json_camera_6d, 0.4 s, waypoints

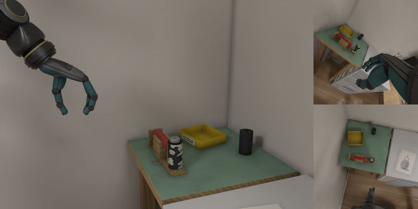R -173 10 623, 3 96 28, 99 -6 12, 32, tips 13 17 104, 20 60 105, 5 62 105. Base. Camera 388, -2 -96 -28
{"arm": {"position": [-0.173, 0.010, 0.623], "rotation": [-0.134, -0.276, 0.952, 0.991, -0.062, 0.122], "gripper": 0.032, "thumb": [0.013, 0.017, 0.104], "index": [0.020, 0.060, 0.105], "middle": [0.005, 0.062, 0.105]}, "base": [0.000, 0.000, 0.000]}

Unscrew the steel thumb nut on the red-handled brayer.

{"arm": {"position": [-0.148, 0.049, 0.534], "rotation": [-0.125, -0.275, 0.953, 0.992, -0.052, 0.115], "gripper": 0.032, "thumb": [0.013, 0.017, 0.104], "index": [0.020, 0.061, 0.106], "middle": [0.005, 0.062, 0.105]}, "base": [0.000, 0.000, 0.000]}
